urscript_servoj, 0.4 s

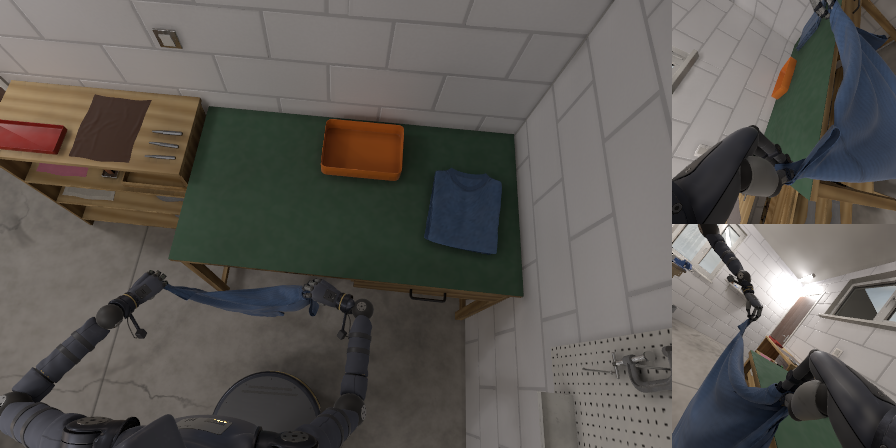R joints 14 23 -5 69 103 -73 -93, 522 -184 922, 21 61 -76, 27 71 65, 0, tips 10 47 122, 21 46 124, 3 52 128, -13 47 122, -27 49 110. L joints 10 65 -36 106 -135 20 167, 519 318 961, 44 11 -89, -65 73 -23, 0, tips 16 -43 123, 22 -54 127, 4 -47 125, -13 -47 121, -27 -49 110. Torso joints 851. Base. Camera 237 -303 2361, 36 2 -93, 7 -100 0
servoj([0.2409, 0.4062, -0.0874, 1.2045, 1.7978, -1.2685, -1.6278]) # right
rq_move(255) # right
set_thumb([0.010, 0.047, 0.122]) # right
set_index([0.021, 0.046, 0.124]) # right
set_middle([0.003, 0.052, 0.128]) # right
set_ring([-0.013, 0.047, 0.122]) # right
set_little([-0.027, 0.049, 0.110]) # right
servoj([0.1699, 1.1404, -0.6338, 1.8584, -2.3530, 0.3554, 2.9166]) # left
rq_move(255) # left
set_thumb([0.016, -0.043, 0.123]) # left
set_index([0.022, -0.054, 0.127]) # left
set_middle([0.004, -0.047, 0.125]) # left
set_ring([-0.013, -0.047, 0.121]) # left
set_little([-0.027, -0.049, 0.110]) # left
set_torso([0.851])
set_base([0.000, 0.000, 0.0000])

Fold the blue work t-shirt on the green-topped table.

servoj([0.2466, 0.3998, -0.0935, 1.1797, 1.7890, -1.2675, -1.6615]) # right
rq_move(254) # right
set_thumb([0.021, 0.082, 0.098]) # right
set_index([0.017, 0.023, 0.111]) # right
set_middle([0.006, 0.034, 0.118]) # right
servoj([0.1359, 1.1036, -0.5935, 1.8426, -2.3566, 0.3659, 2.8934]) # left
set_thumb([0.022, -0.083, 0.097]) # left
set_index([0.018, -0.023, 0.111]) # left
set_middle([0.006, -0.034, 0.117]) # left
set_base([0.000, 0.000, 0.0001])
